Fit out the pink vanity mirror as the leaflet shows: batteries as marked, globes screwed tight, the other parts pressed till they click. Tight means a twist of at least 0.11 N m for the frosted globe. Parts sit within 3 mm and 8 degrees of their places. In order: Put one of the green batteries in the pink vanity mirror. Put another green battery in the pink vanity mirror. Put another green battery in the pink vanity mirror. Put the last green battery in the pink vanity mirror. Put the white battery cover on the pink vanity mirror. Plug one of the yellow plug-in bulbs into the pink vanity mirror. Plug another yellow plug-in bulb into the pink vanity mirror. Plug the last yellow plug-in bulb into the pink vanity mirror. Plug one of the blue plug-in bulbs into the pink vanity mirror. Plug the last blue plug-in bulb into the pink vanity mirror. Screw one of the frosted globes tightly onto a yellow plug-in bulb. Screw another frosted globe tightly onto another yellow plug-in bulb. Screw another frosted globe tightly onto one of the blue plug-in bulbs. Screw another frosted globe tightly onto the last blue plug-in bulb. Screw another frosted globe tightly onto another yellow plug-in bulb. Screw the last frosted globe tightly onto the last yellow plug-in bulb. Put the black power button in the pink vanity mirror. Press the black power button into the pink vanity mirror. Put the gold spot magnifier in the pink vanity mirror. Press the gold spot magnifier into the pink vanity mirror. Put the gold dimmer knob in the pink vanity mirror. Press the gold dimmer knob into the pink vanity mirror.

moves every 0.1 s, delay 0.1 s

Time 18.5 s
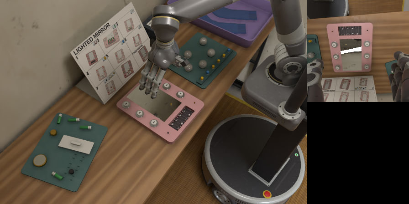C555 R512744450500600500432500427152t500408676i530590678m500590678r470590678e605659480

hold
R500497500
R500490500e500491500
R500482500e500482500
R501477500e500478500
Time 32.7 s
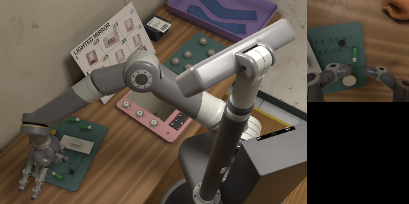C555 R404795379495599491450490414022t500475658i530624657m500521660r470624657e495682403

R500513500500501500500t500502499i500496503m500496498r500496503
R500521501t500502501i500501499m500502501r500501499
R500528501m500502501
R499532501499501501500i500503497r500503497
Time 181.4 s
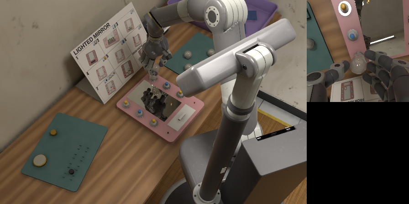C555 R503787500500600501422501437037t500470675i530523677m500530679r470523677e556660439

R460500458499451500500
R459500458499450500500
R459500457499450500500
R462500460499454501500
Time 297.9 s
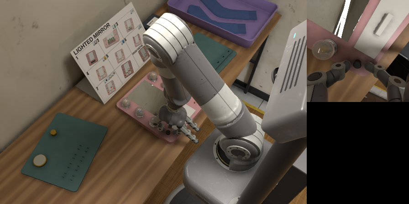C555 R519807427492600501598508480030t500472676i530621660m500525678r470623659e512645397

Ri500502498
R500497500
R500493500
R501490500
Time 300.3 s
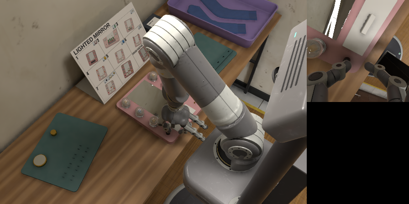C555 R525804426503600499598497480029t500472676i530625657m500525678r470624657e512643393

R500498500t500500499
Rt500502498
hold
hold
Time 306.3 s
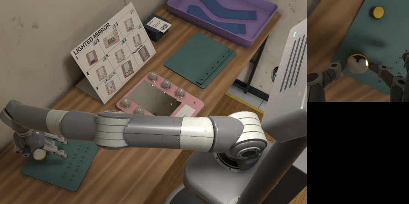C555 R387799399499600499599501516050t500462676i530605671m500535678r470605671e474700364

R544473522e516453486
R551483525e517456493
R554492527
R554498526
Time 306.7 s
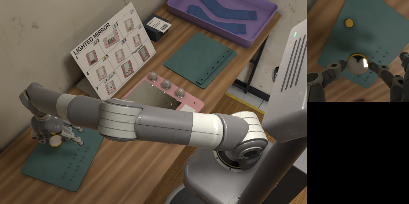C555 R407789408498600499599502516050t500462676i530601674m500535678r470601674e481678359

R553500526
R554500526
R553499527501501499500
R553500527
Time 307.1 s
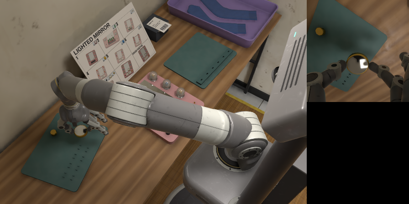C555 R431788420498600499599502516050t500462676i530601674m500535678r470600674e488665362

R553500526
R553500527
R553499527
R553499527
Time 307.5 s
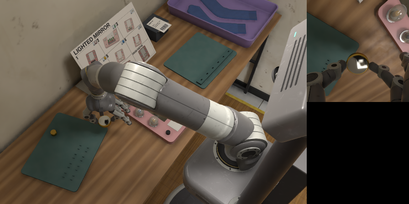C555 R454789432498600500599502515050t500462676i530601674m500535678r470600674e495655368

R553500527
R553500526
R553500526
R553500526
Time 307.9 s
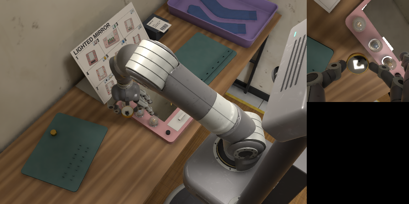C555 R477788444498600500599502515050t500462676i530601674m500535678r470600674e502648378

R553500526
R553499526500501499500
R553499526
R552500526
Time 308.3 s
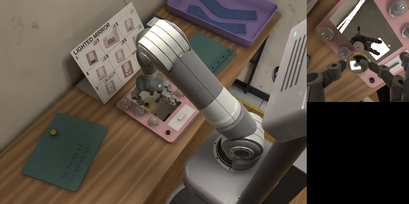C555 R501788455499600500599501514050t500462676i530601674m500535678r470600674e509644390

R546500523
R538500518
R527502513
R517504509
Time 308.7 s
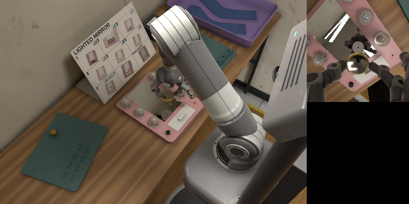C555 R520789465499600500599501514050t500462676i530601674m500535678r470600674e516643401

R507503504
R502501501
hold
hold
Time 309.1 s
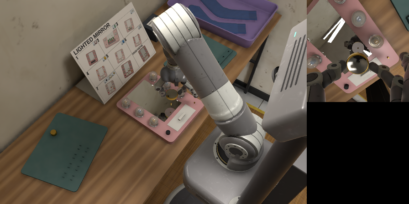C555 R523790466499600500599501514050t500462676i530601674m500535678r470600674e517644405

R499508501499500500500
R499517500
R500528501499499500500
R500534500498499500500
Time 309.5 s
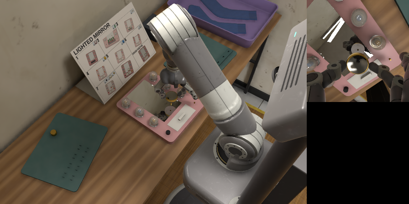C555 R523795466499600499599501515050t500462676i530601674m500535678r470600674e516646407

R500527500
R499514500
R500507499
R501505499
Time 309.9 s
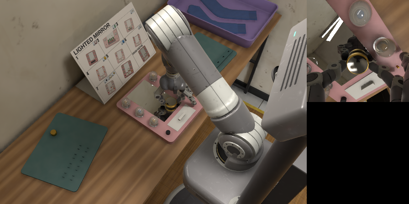C555 R523805466500600497599501515050t500462676i530601674m500535678r470600674e513653415

R500505500
R500503500
R500501500
Rt500504499m500494499
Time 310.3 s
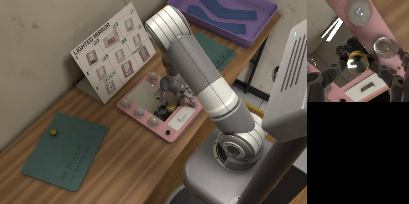C555 R523807466499600497599501515050t500462676i530601674m500535678r470600674e512654416

Rt500501500m500498500
Rt500499500m500501500
Rt500498500m500502500
Rt500497500m500503500
Rt500495500m500504500
Rt500493500i500512493m500507500r500512493
Ri500516490r500516490
Ri500519487r500516489
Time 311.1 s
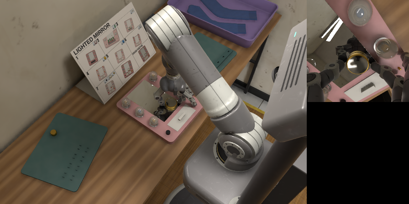C555 R523807466499600497599501515063t500456676i530606671m500542678r470606671e513654416

Rr500512491
Ri500509493r500510492
hold
Ri500503497
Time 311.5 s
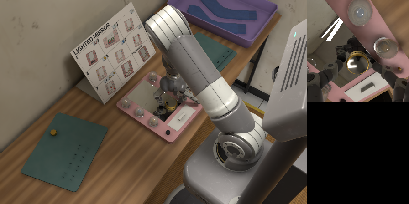C555 R523807466499600497599501515067t500454676i530622659m500544678r470622659e512654416

Rr500501499
Ri500503497
Ri500504496
R500496500r500502498
R500491500
R502488500i500503497
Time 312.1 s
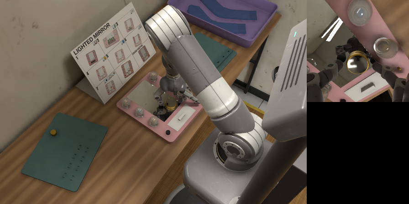C555 R523806466499600497599501515067t500453676i530621660m500544678r470623659e513654416

R506489500
R514493502501500498500
R521497503502501497500i500503497
R522500503502501497500
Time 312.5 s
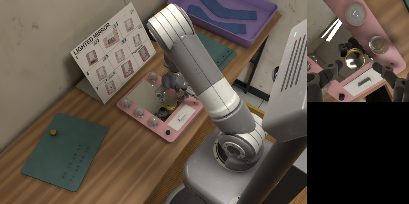C555 R526802467500600498599500515068t500453676i530621661m500544678r470623659e514651414

R520502502502500497500
R513504502i500503497
R506505501
R502506500500500499500i500503497
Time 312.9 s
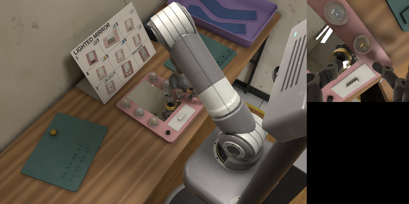C555 R534803468504600501599496515068t500453676i530619662m500544678r470623659e516651416

R501506500i500503497
R500507500i500503497
R501509500i500503497
R501510500
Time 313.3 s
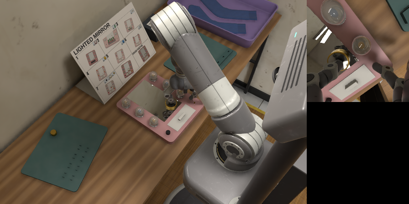C555 R535804468504600501599496515067t500454675i530617664m500544678r470623659e516652417

R500511500i500505496
Ri500506495
hold
R500505500t500498502i500505496
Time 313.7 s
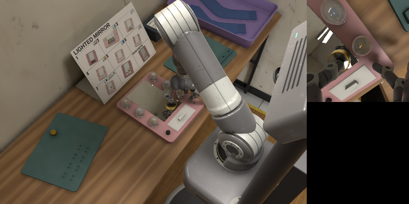C555 R535805468501600500599499515066t500455675i530618663m500544678r470623659e518651419

R500501500i500505496
R500497500t500498502i500505496
R500495500t500497501i500503497
Rt500499500
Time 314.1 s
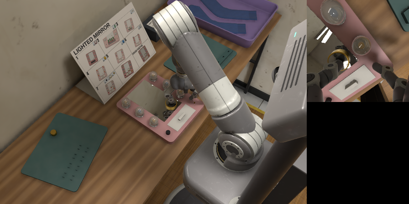C555 R535804468503600500599497515068t500453676i530622659m500544678r470623659e517651417

R500498500t500501499
hold
hold
R500497500
